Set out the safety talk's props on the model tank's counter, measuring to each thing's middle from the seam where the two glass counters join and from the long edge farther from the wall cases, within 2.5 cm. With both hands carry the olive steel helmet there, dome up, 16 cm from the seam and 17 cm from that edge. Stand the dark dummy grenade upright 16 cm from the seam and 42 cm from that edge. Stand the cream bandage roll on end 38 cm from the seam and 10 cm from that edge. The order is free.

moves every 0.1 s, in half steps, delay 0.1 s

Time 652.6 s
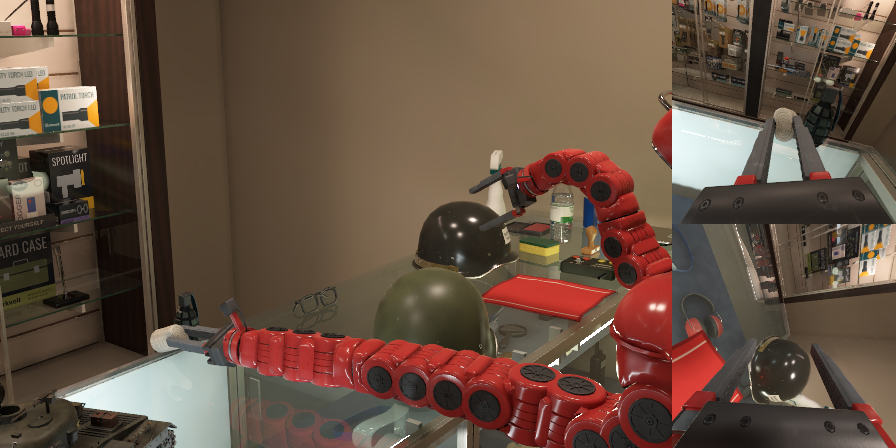C513 R578602701438551561482416551080e643605637 L420641613417507555551470581027e519632548

L522492510
R501498498 L525490506497504497500
L527492503497506495500
L530492499497508495500
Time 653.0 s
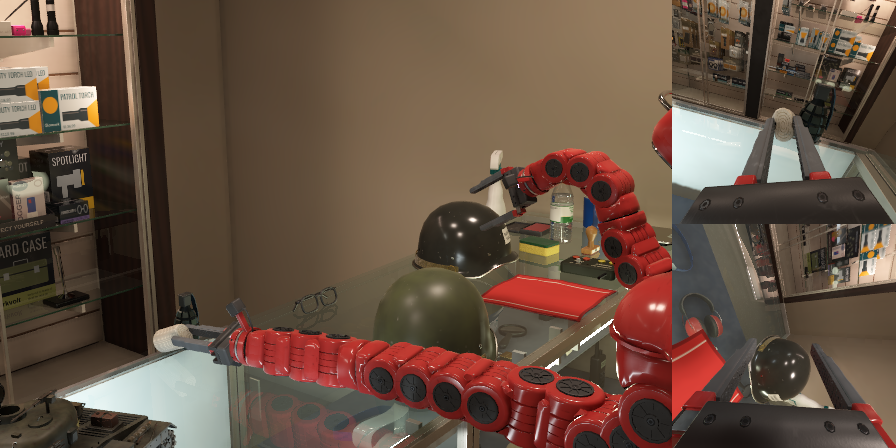C513 R578602701439550561482416551080e643605637 L422641616416506555551470581027e521633551

R501496496 L534494499496510492500
L539494498496510494500
L539494496496510494500
L539494496496512494500
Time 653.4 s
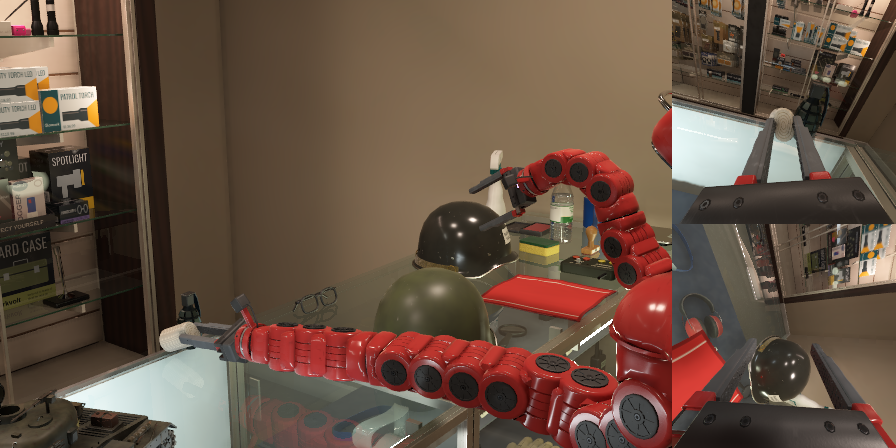C513 R578602701438550561482416551080e643605637 L426640616419510558553470579027e525629552

L537494496497512495500
L528494497
L520498498
hold
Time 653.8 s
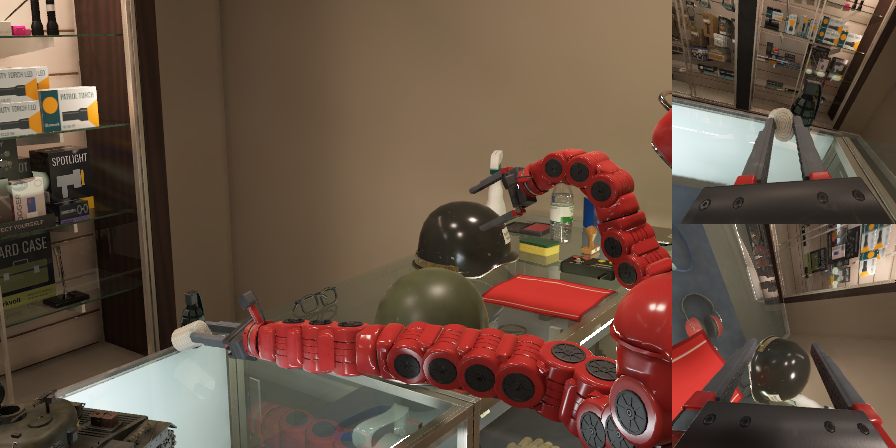C513 R578602701439550561482416551080e643605637 L431639616423513562557470577027e529626551

hold
hold
hold
hold
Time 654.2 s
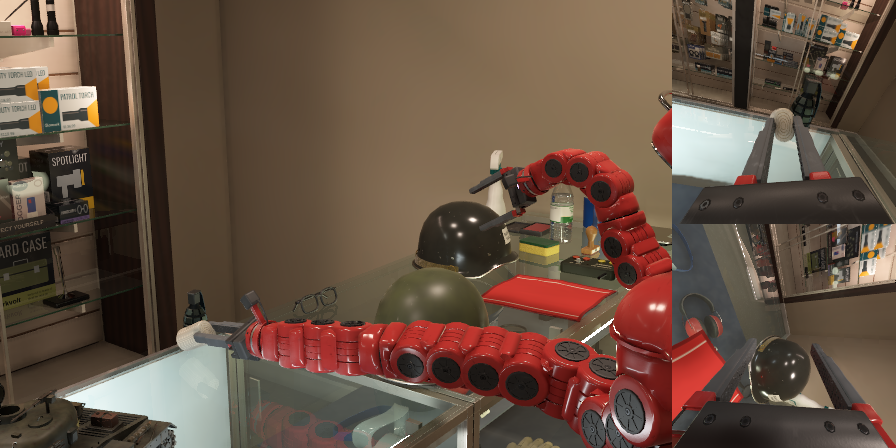C513 R578602701439550561482416551080e643605637 L432640616423513563557470576027e530625551

hold
hold
L499496496
hold
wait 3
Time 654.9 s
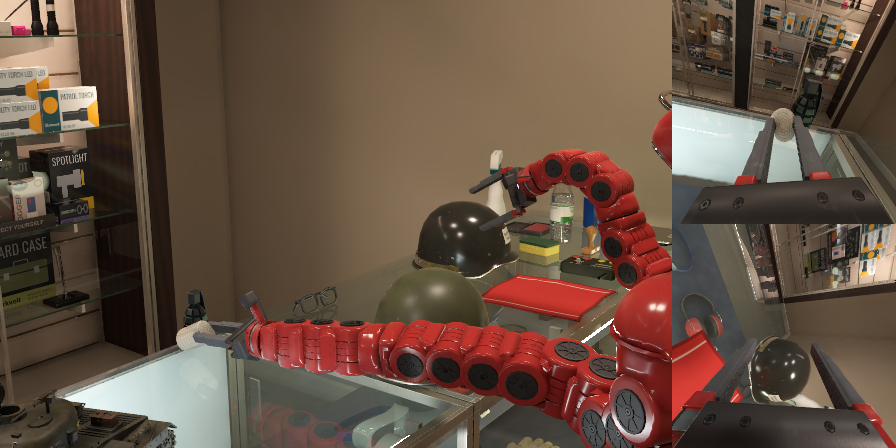C513 R578602701438550561482416551080e643605637 L432640616423513563557469576027e530625551

L495498490
L489498482
L482498473
L478496472
L470498484503498503500
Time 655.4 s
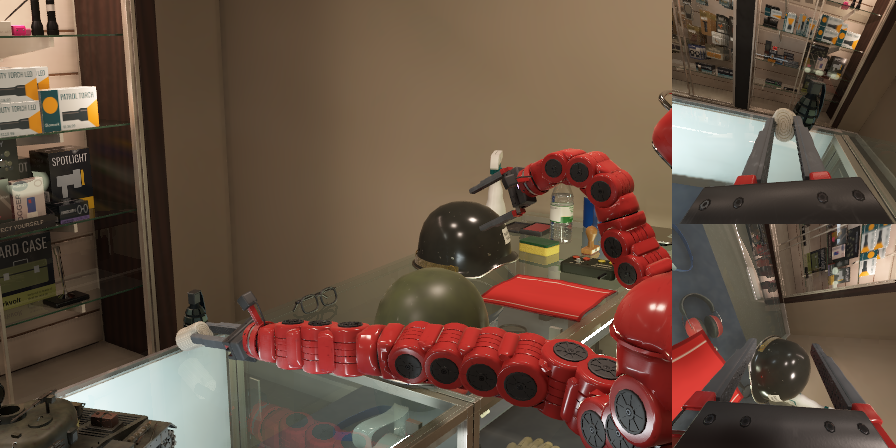C513 R578602701438550561482416551080e643605637 L431640615423513563557469576027e529625550

L462500500504496506500
L466504514506494508500
R501498498 L468504519508494509500
L478502520508496509500
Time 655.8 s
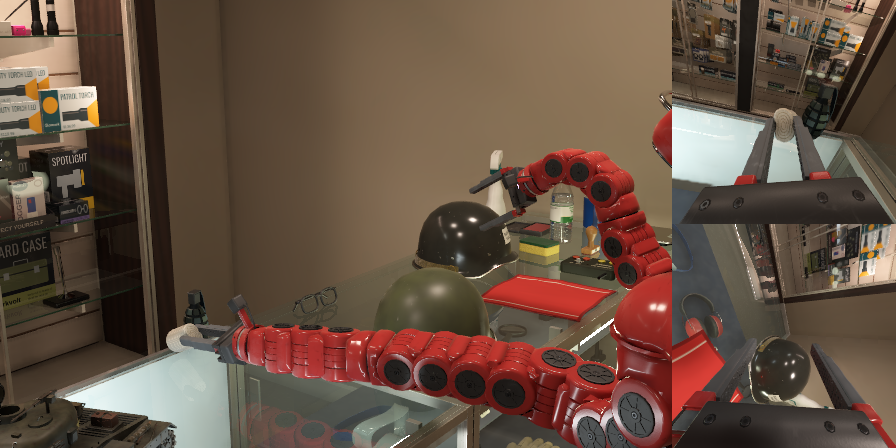C513 R578602701438550561482416551080e643605637 L425640613422511561556470577027e524628548

L488506517506496506500
L501504517
L511500516
L516494514502502501500
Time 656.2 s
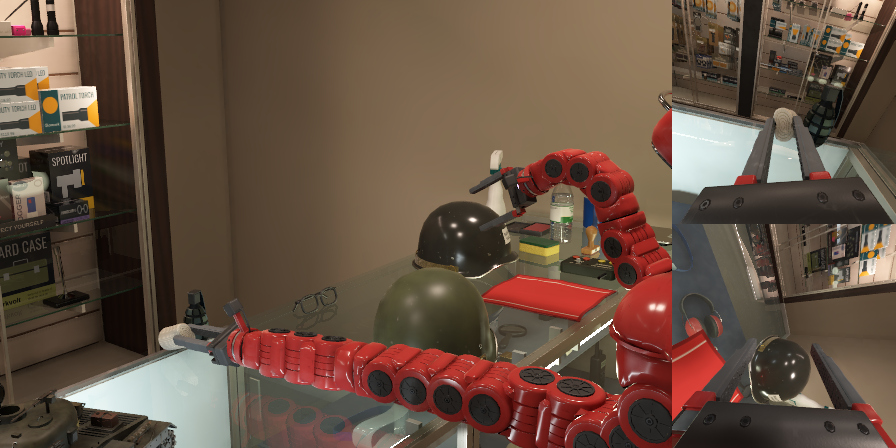C513 R578602701439550561482416551080e643605637 L422641618420506560555469577027e519634548

L520494511500508500500
L520492504499510497500
R501496496 L522494503497514497500
L525494502497516497500
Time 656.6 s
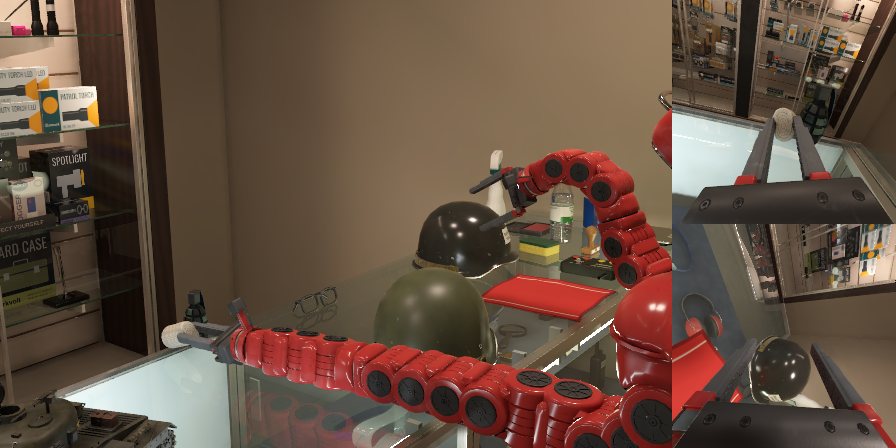C513 R578602701438550561482416551080e643605637 L424641620422506562557469576027e519634549

L525494500497518497500
L525494500497518497500
R501498498 L526494498499520497500
L527494501499520497500
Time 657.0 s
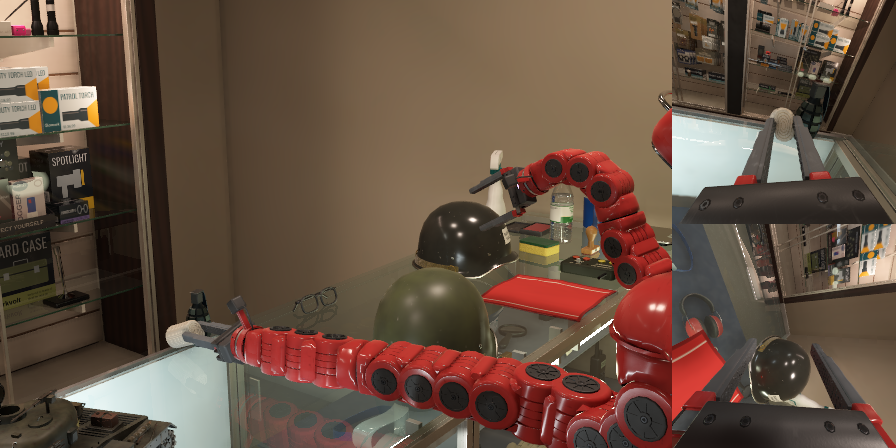C513 R578602700438550561482416551080e643605637 L428641620428509569564470571027e521632548

L525496500499518497500
hold
hold
L507496498
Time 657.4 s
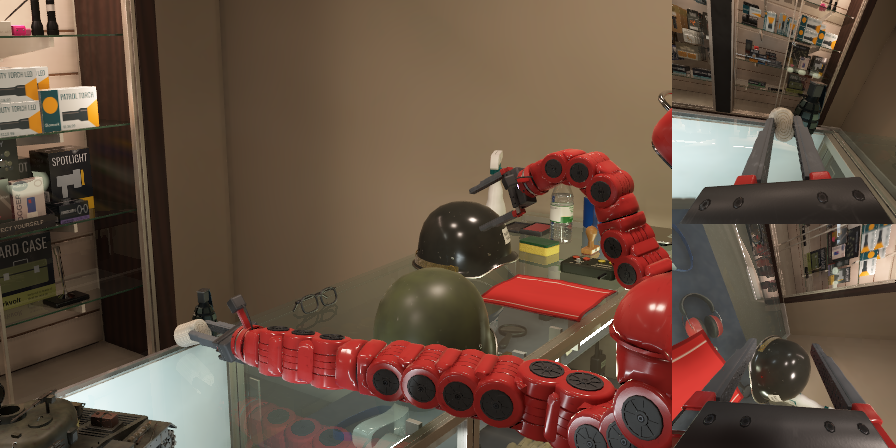C513 R578602701439550561482416551080e643605637 L430640621433510574568469566027e520631546

hold
R501496496
hold
hold
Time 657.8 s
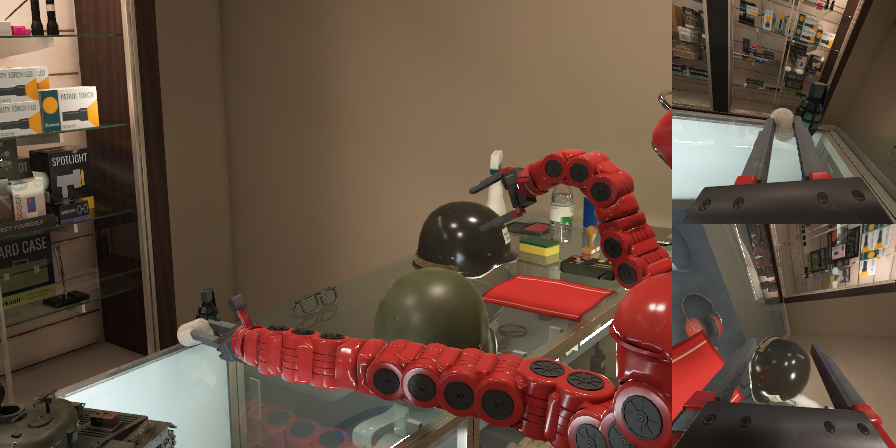C513 R578602701439550561482416551080e643605637 L431640621434510575569469565027e520631546

hold
L503498497
L505496497
hold
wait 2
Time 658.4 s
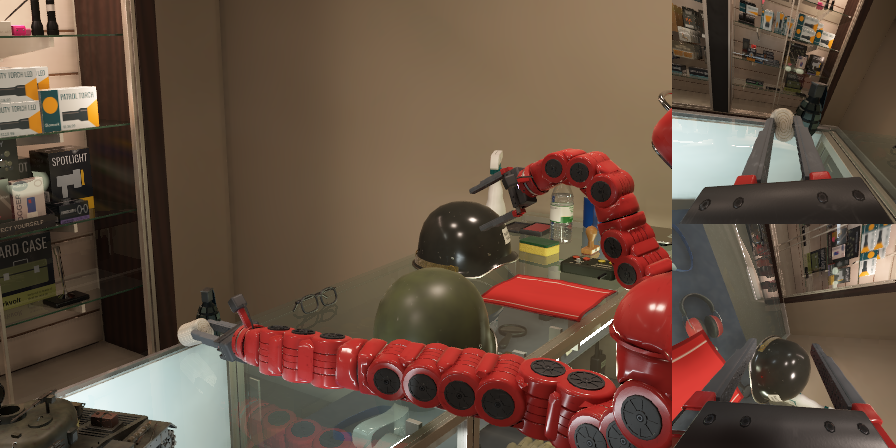C513 R578602700439550561482416551080e643605637 L431640621434510575569469565027e521631546

hold
L497498491
L491498484
L485498476
L480498472
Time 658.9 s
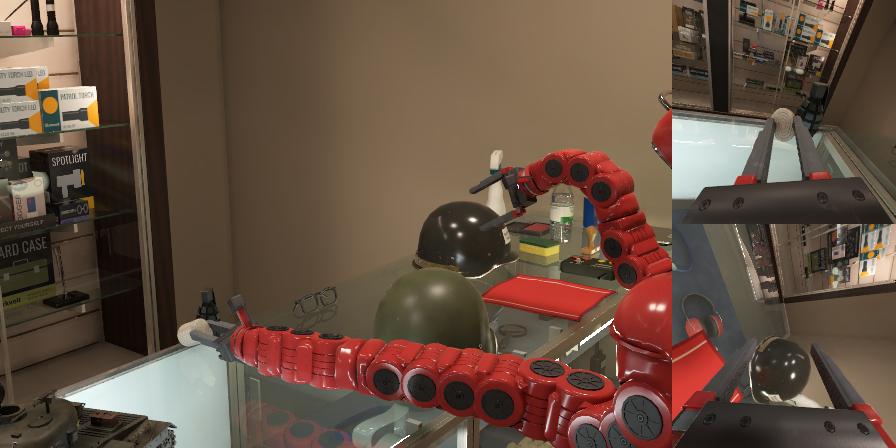C513 R578602700438550561482416551080e643605637 L430640619434510575569469565027e520631545

L480498483501498503500
L481498494505494504500
L484500509506490506500
L492502516508490507500
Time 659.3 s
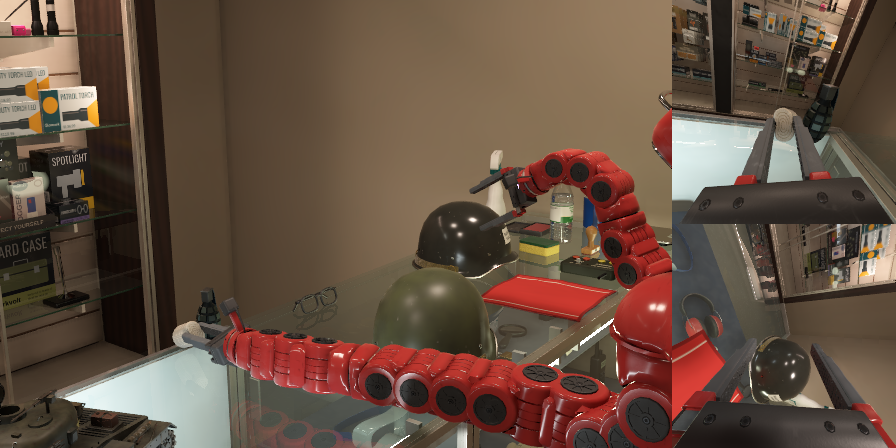C513 R578602700439550561482416551080e643605637 L427640618433509574569470566027e517632543

L502502520
L515504520e504512512
L523500520502498501500e517510525
L529494520
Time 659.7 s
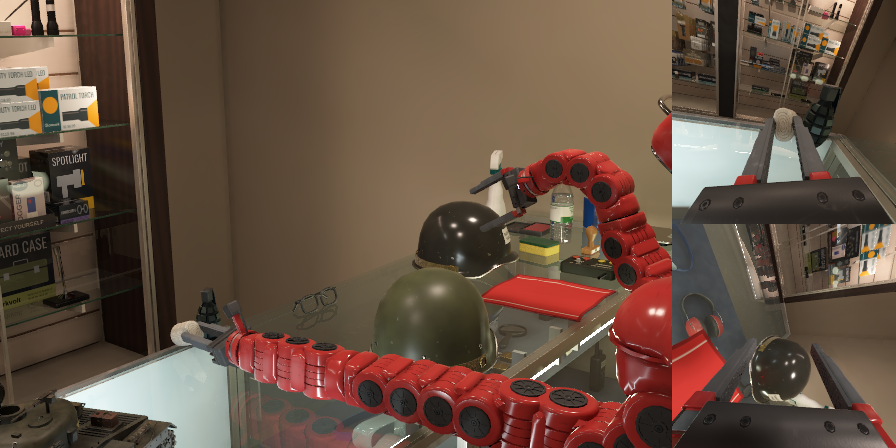C513 R578602700439551561482416551080e643605638 L426641622430505571567469568027e516635544

R501498498 L533494513500506500500
R501498498 L535496508498514499500
L537498504499520497500
L538498500499522497500
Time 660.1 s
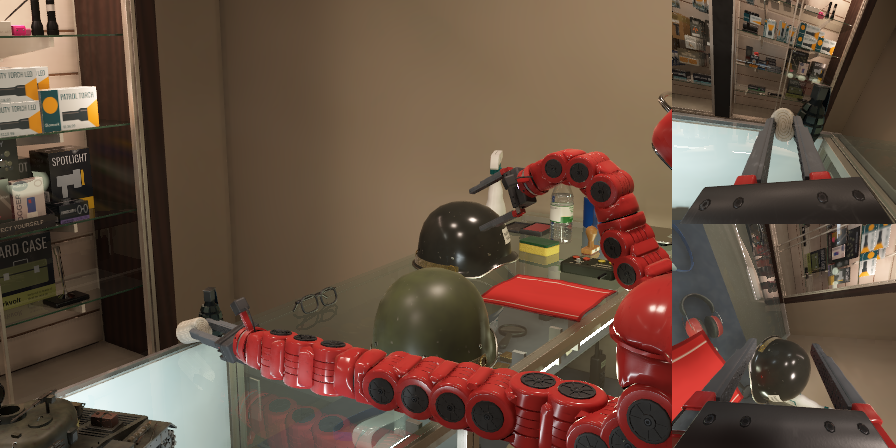C513 R578602701438550560482416551080e643605637 L430641624432506573569469566027e519636547

R501496496 L538496500499524497500
L539496498498524499500
L539496498498526499500
L537496496498526499500
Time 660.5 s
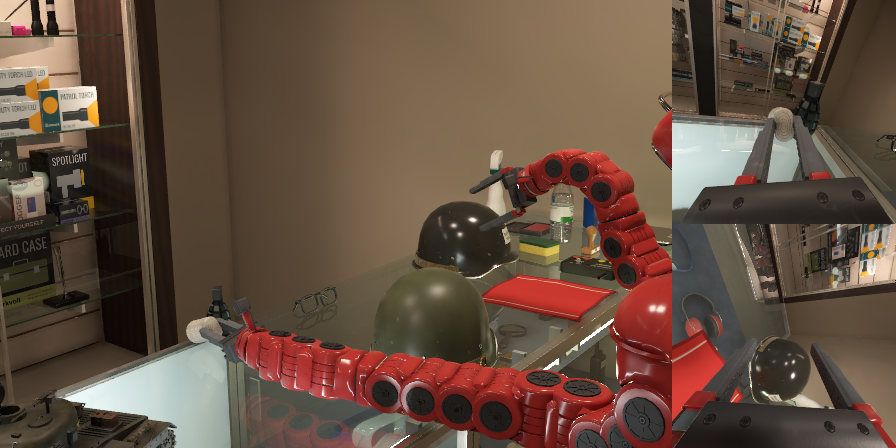C513 R578602700439550561482416551080e643605637 L435641625441507581576469558027e520636545

L535494495498526499500
R501496498 L532494494499524497500
L525494494498518499497
L517494493500512500496
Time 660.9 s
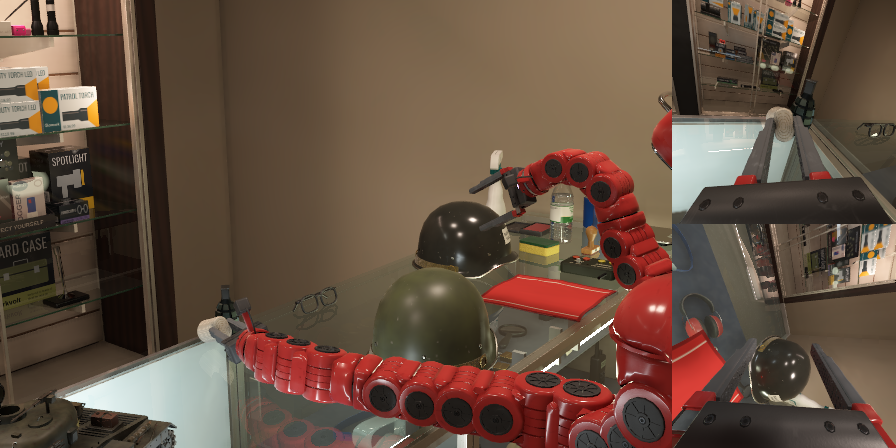C513 R578602701439550561482416551080e643605638 L441641624453508588582469547027e518636541

L504496487500506500508
L489496475500502500497
L481494462500498500500e489504482
L477490450500494500500e496506480
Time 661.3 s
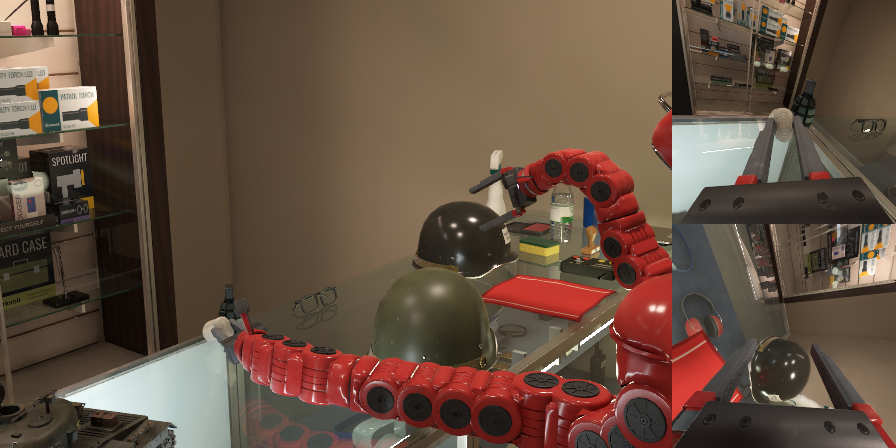C513 R578602701439551561482416551080e643605638 L440640622455509589584470546025e516636539

L481488443500490500500e507508485
L486484442501488498500e514504484
L492484453
R503498497
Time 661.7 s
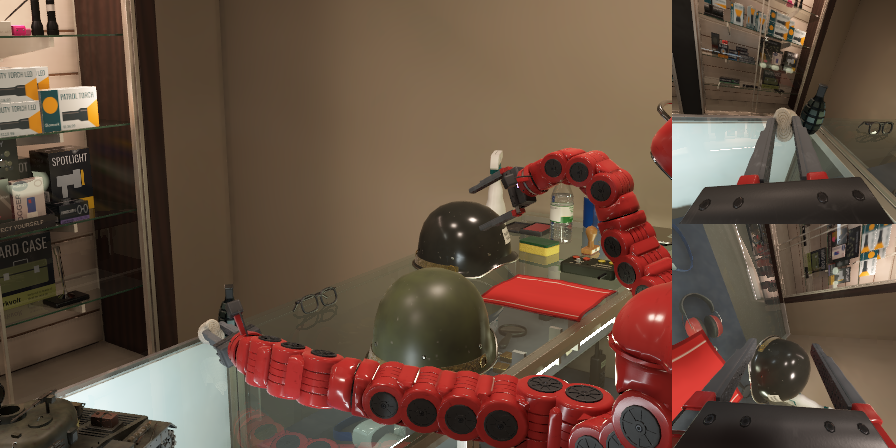C513 R578601701439551561481416551080e644604638 L437639615451509586581469550023e517636537

hold
hold
R501498498 L501496498
hold
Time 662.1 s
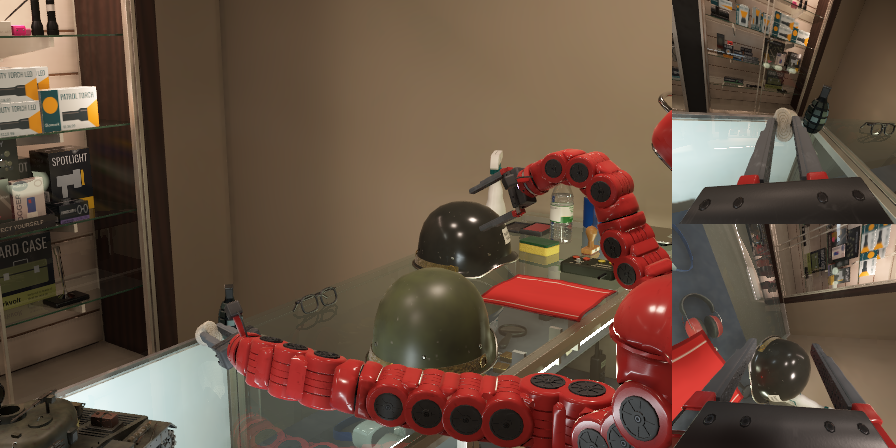C513 R578602701438550561482416551080e643605638 L437638613449509586580469551023e519637536

R501496496
hold
R501492496 L503492497
R501484496e502484501 L503486497e499490502
R501474496 L503474499
R501462498 L501462498
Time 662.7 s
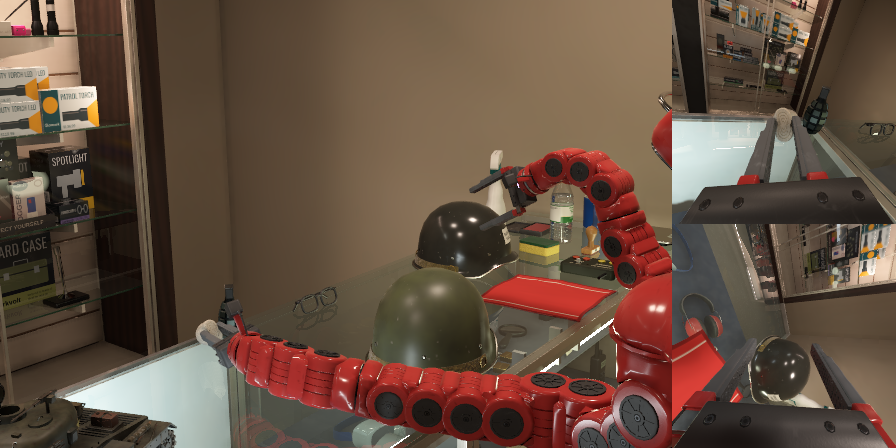C513 R578600701439550561482416551080e643603637 L437637613449509586580469551023e519635536

R501458498 L501458496
hold
R501480498
hold
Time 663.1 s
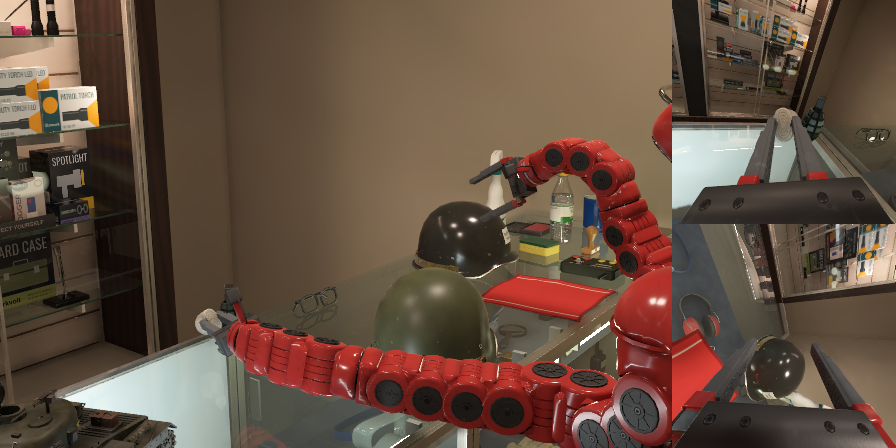C513 R578596701439551561481416551080e644599638 L437632613449509586580469551023e519631536

hold
hold
R501496496
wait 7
L508508482492502497500
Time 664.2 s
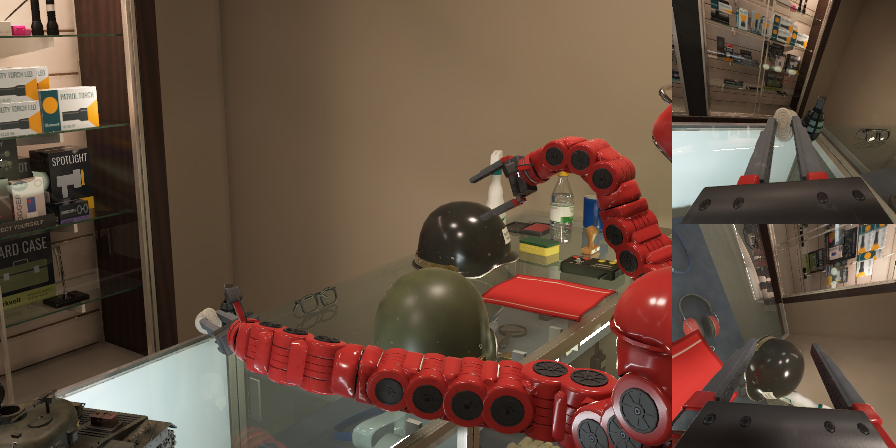C513 R578595701439550561482416551080e644598638 L437632613449509586580469551023e519630536

L515520463484504497500
L524538434473506493500
Re497500503 L534556412462508487500e515482461
Re494500500 L540570393454508485500e511502449
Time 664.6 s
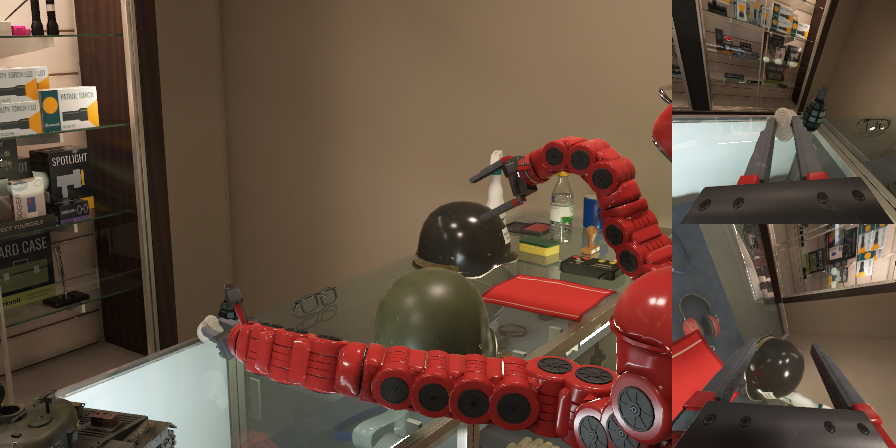C513 R578595701439550561482416551080e644598638 L439635607451517586581472552023e520629534

L543576377451508483500e504524438
L544580367448508485500e493544422
L548584362446508484500e482552408
L551590359446510484500e474554394
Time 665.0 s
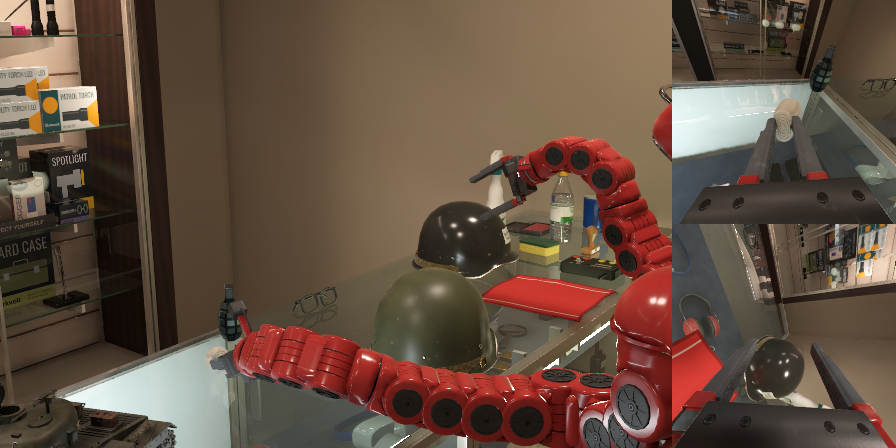C513 R578595700438551561482416551080e644599638 L445646590456540580581479555023e522631526

L552592357448510485500e470552387
L553596355450510485500e476546389
L554612345448506485497e486546390
L498500499501500498500
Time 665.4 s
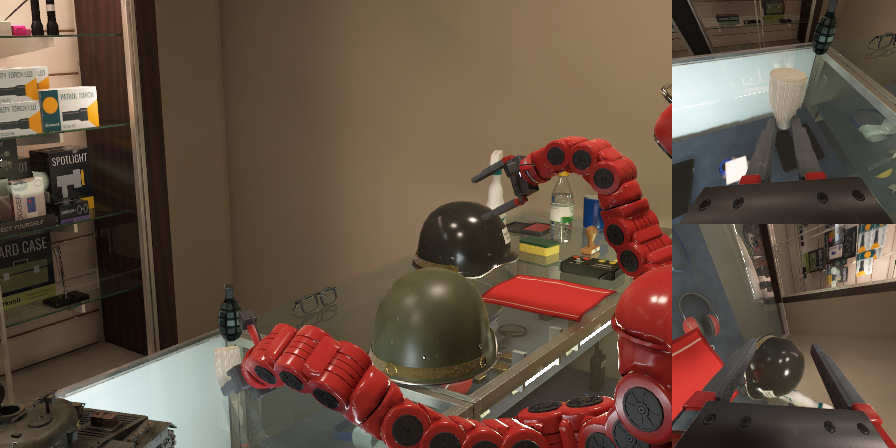C513 R579595701439550561482416551080e644598638 L451652578460554574583488554022e519638512

L497500495
L499500496499498497497
R501496498 L499500496
L501500496498498499497
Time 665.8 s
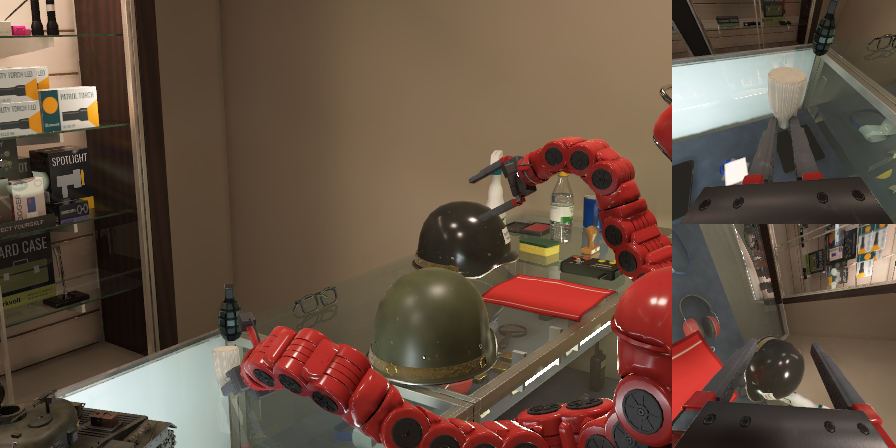C513 R577595700438551560481416551080e643599638 L451652577460554574583487554018e519638512

R503496499
L503500499498500499500
hold
L503498499499500497512
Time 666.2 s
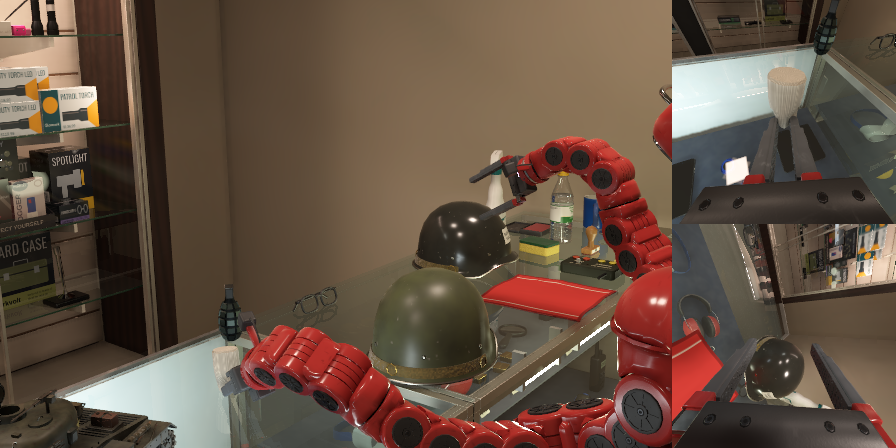C513 R578595700439550561482416551080e643599638 L451652577460554574583488554016e520638512

L503496499
L503494499498502499526
L499492497496502499500
L499492497496504501519
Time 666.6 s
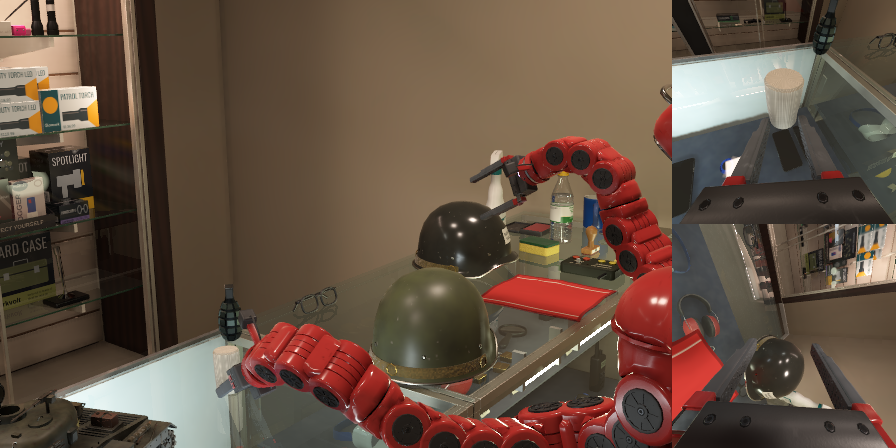C513 R578595701439550561482416551080e644598638 L451651577460555573583488554042e520637512

L499488497494506500500
R503496497 L500488500491508501520
L498486506485512499500
L496486511481514500500
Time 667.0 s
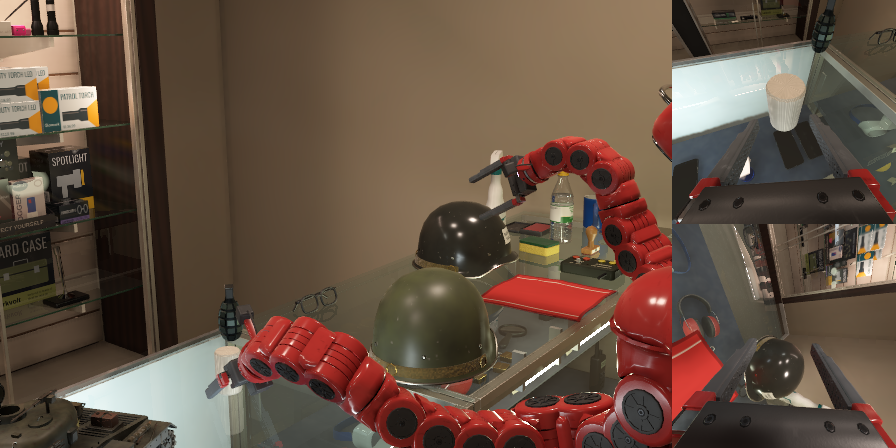C513 R578595700439550561482416551080e643598638 L450650577462558573585490552076e518634514

R501498498 L492486516479516499500
L492484518477518501500
L492484518477518501500
L492480518477516501500
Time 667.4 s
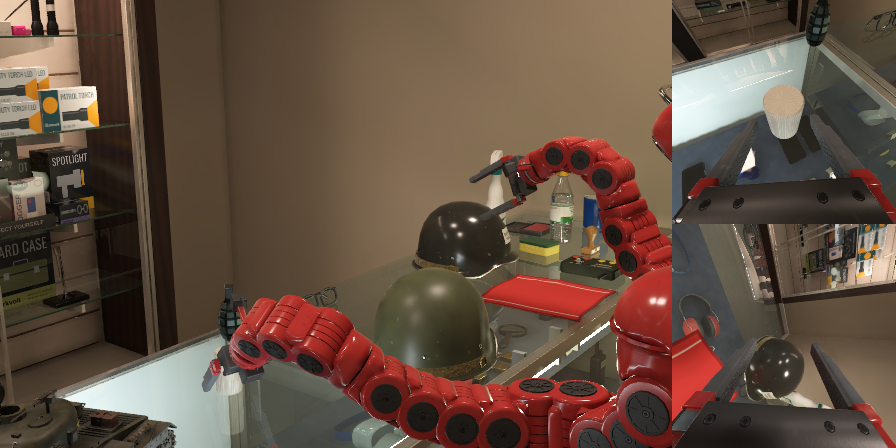C513 R578595700439550561482416551080e644599638 L449649580469565569589494546076e514626519

L493480515480514502500
L497486509485510501500
L501488503491506503500
hold
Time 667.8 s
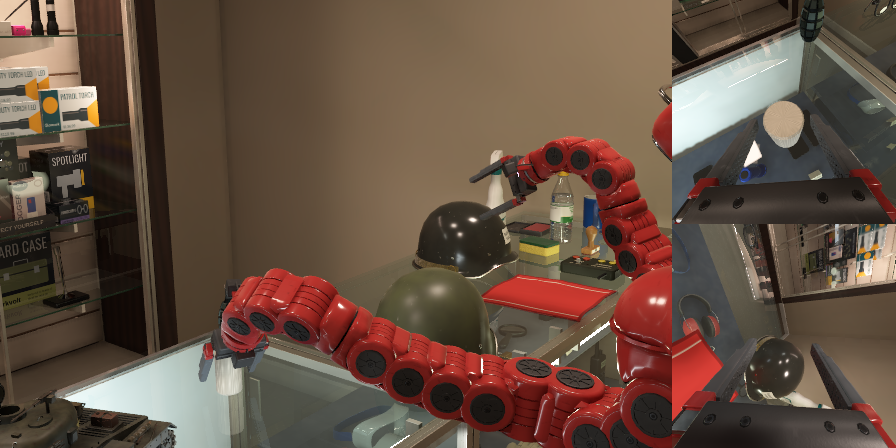C513 R578595700439550561482416551080e644599638 L448647582473572564592499539076e511613523

L501494498
hold
hold
hold
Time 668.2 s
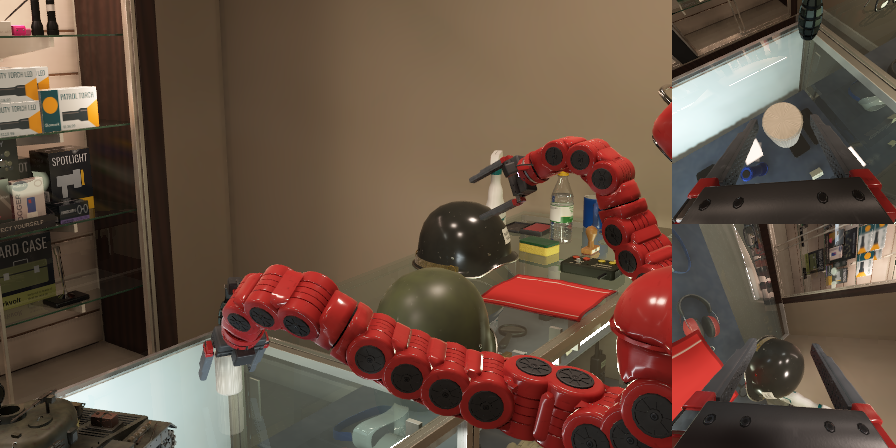C513 R578595700438550561482416551080e644599638 L448646582473573563592500539076e511612524

hold
hold
hold
L502498501
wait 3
L503476497e491480495
L503454497e489468490
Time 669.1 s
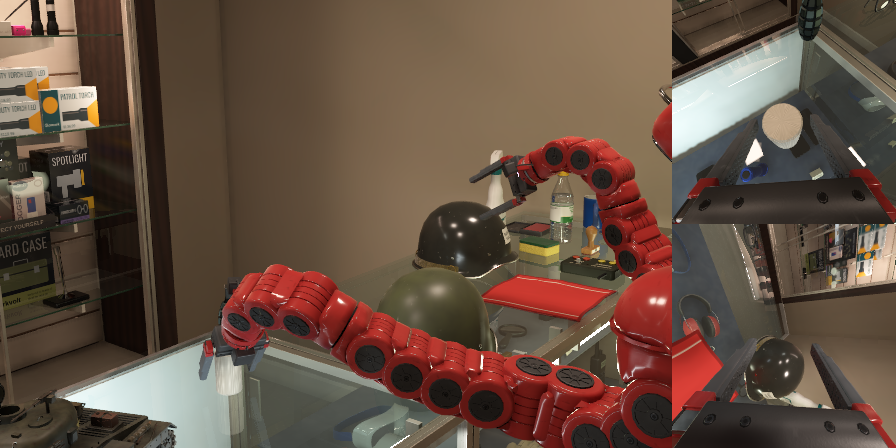C513 R578595700439550561482416551080e644599638 L448646583473573563592500539076e511612524

L503424503506500502500e489462484
L502408513511498506500e492460487
L501402536521496511500
L496408562532494519500
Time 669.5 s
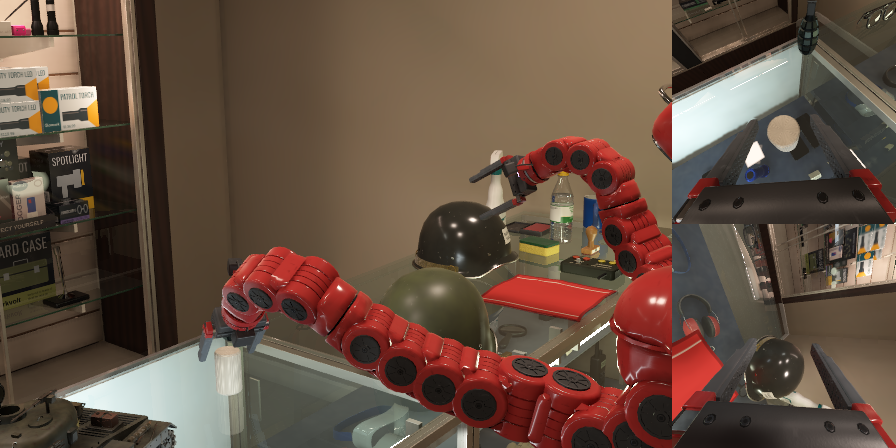C513 R578595700439550561482416551080e644599638 L448636584472571565592501539076e510607522

L494420587539492522500
L496434606543490523500
R501496498 L497444623545488523500
L499462637544486521500
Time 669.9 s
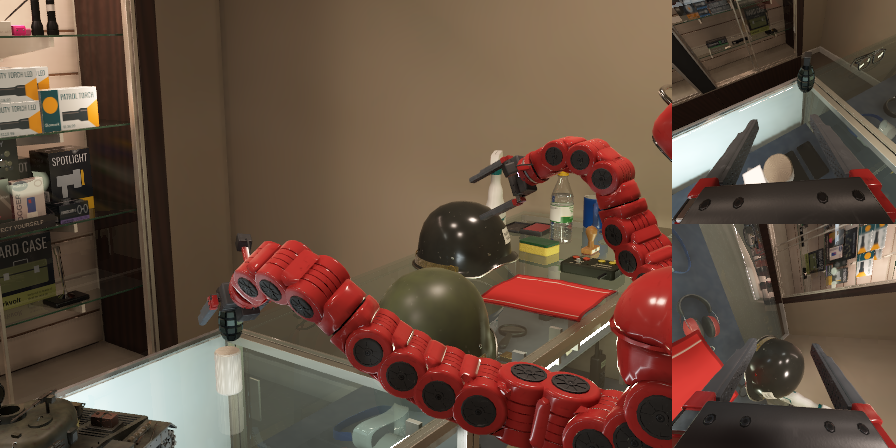C513 R578595700439551561482416551080e644599638 L447624596462554575590503543076e511610525

L500474645542484520500
L499482649538480519500
R501498498 L502492644533480515500
L502500633527480513500
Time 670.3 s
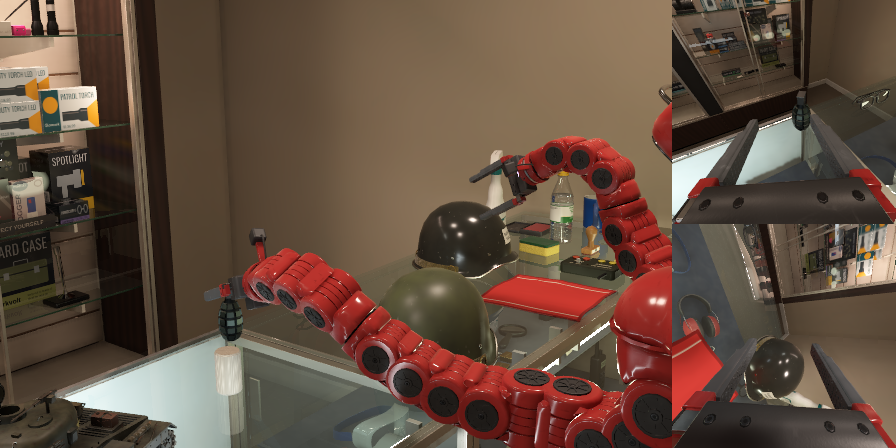C513 R578595701439550561482416551080e644598638 L446620621450532581585501552076e518620541

L504504609520482511500
L504504582514486509500
L503500547
R501496496
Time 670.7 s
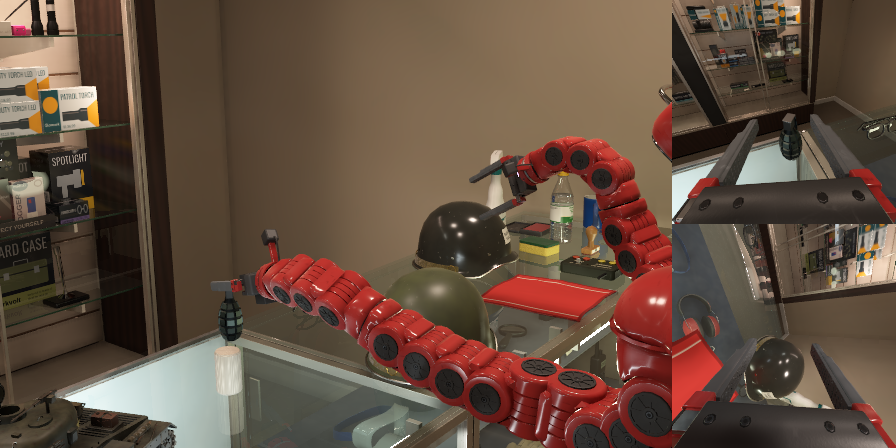C513 R578595701439550561482416551080e644598638 L446621635444524579582500558076e522619550

hold
hold
hold
L503500499
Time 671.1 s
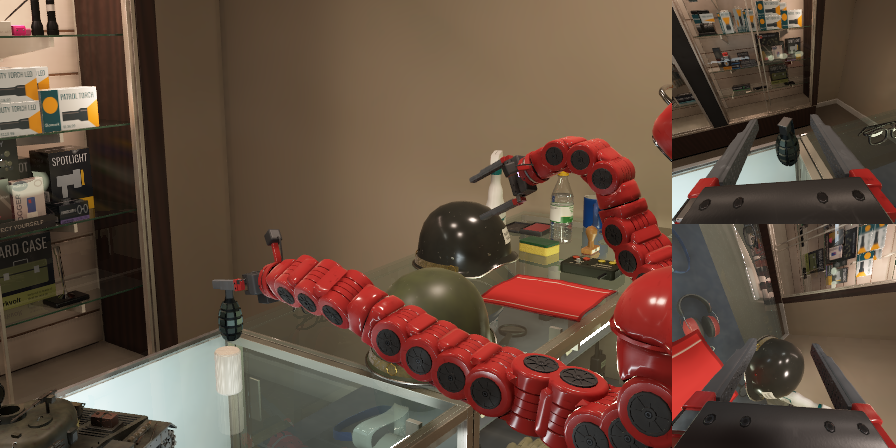C513 R578595701439550561482416551080e644598638 L446621637442522579581500559076e524618552

hold
hold
L501500496
hold
hold
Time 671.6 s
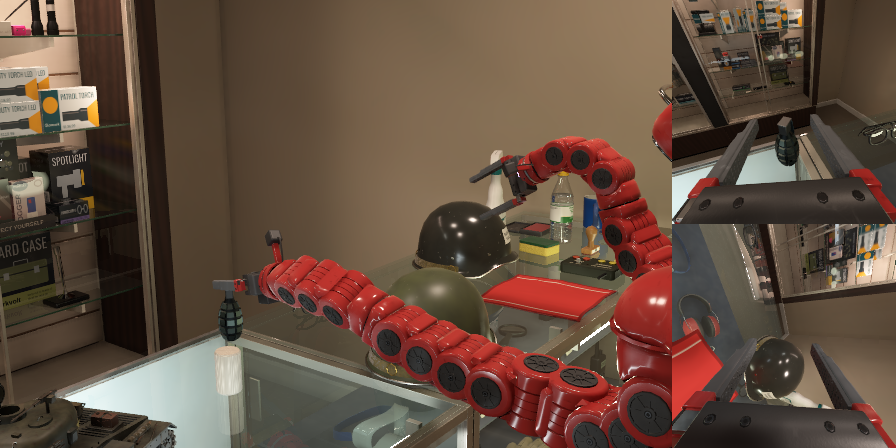C513 R578595701439550561482416551080e644598638 L446621637442522579581500559076e524618553

hold
hold
L499512502504496501500
L496528507505492504497
L494546513509488505500
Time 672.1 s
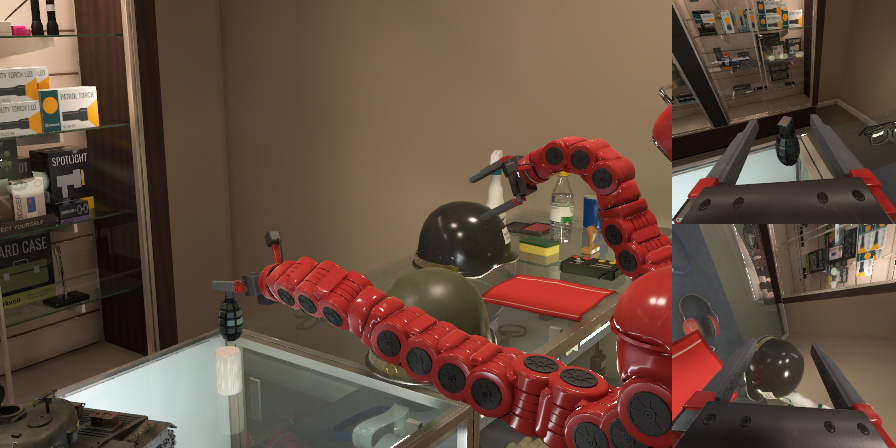C513 R578595701438550561482416551080e644598638 L446622637442522578580500560076e524619553

L490556516510486508500
L489560513510484508500
L489560513509484510500
L490554509509484510500
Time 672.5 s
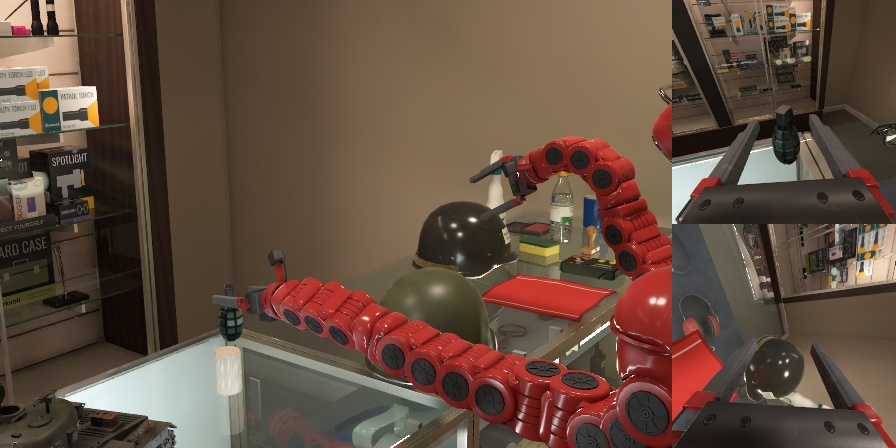C513 R578595701439551561482416551080e644598638 L444630640436516575576500565073e526626556

L494546506508486507500
L497532501
Le501494509
hold
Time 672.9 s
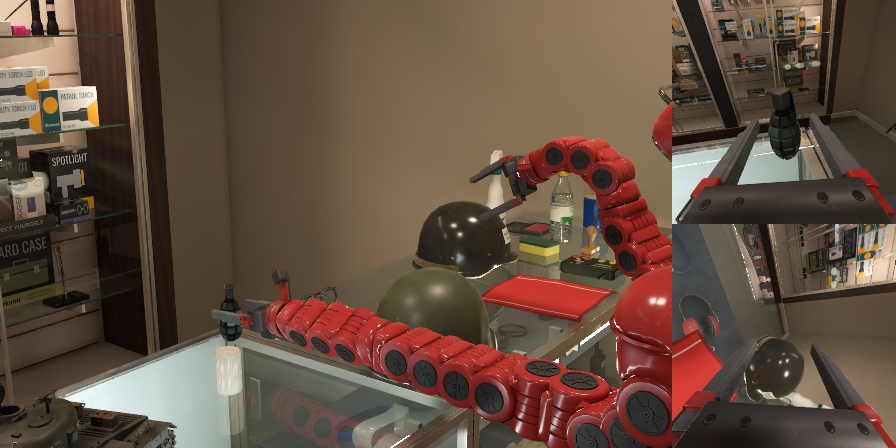C513 R578595701439550561482416551080e644598638 L443638641430511571571500570073e528630559

Le501484504
L504498495
L502498494500500500497
L500504494501498503500
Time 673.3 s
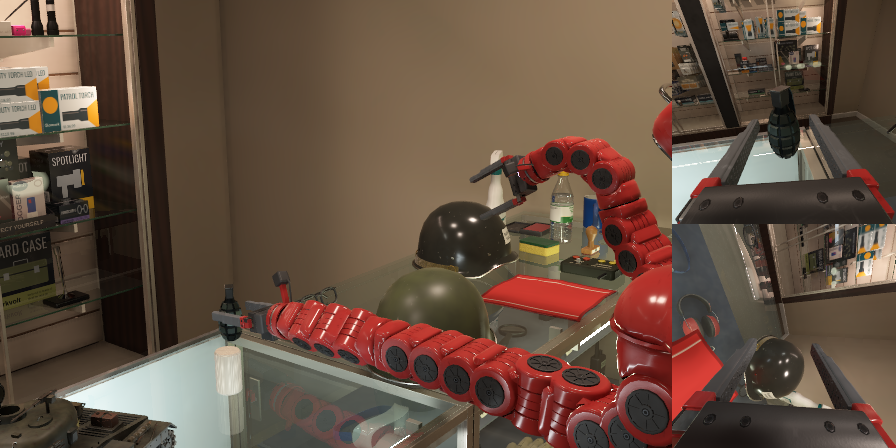C513 R578595701438550561482416551080e644598638 L443638642430511571571499570073e528628559

L502512494501496503500
L504520495503494503500
L504522493503494503500
L504516493
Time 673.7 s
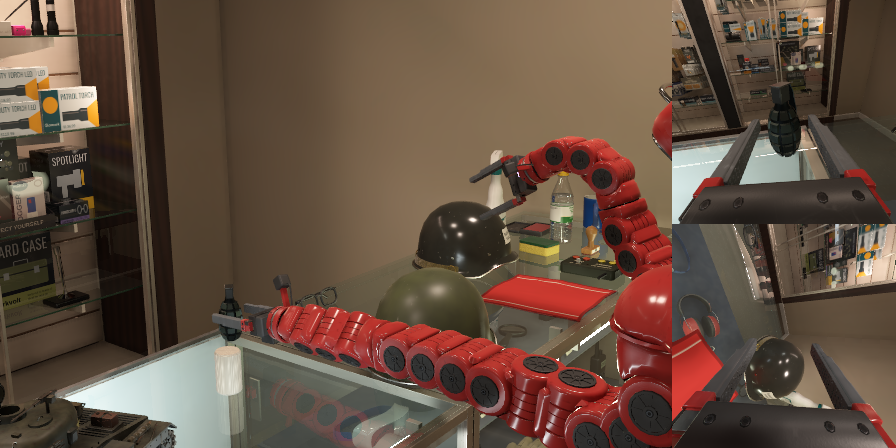C513 R578595701439550561482416551080e643599638 L443641642429509569570500572070e528630559

L503506492501498503500
hold
hold
hold
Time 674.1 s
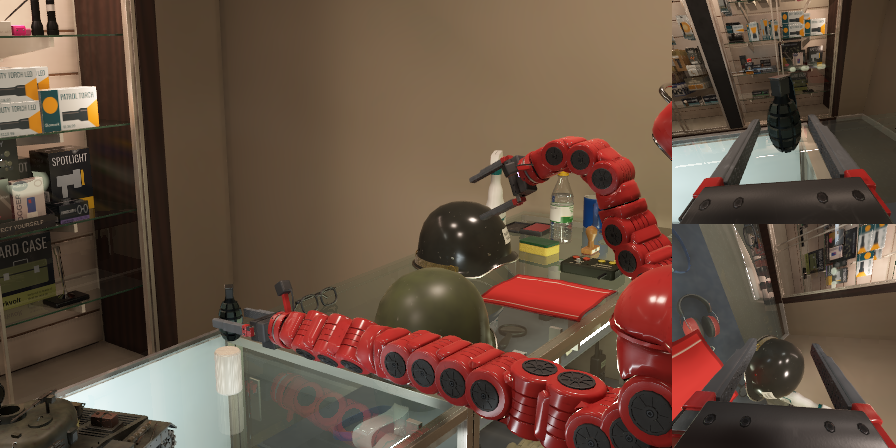C513 R578595701438550561482416551080e643599638 L442642642428508569569500572070e528631560

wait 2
L504498495500500500460
L504498493500500500460
L504498493500500500460
hold
